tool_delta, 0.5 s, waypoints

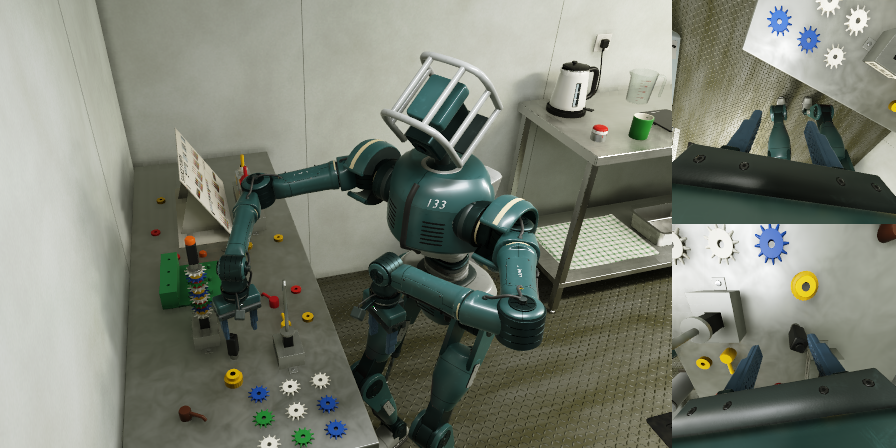R -251 1046 1068, -1 100 4, -88 1 -48, 64. L 106 967 956, -1 100 0, -49 0 87, 60. Base. Camera 1157, 0 56 83, 100 0 0

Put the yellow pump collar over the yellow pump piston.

R564550549499504497500 L500500500500500500500 B500500500
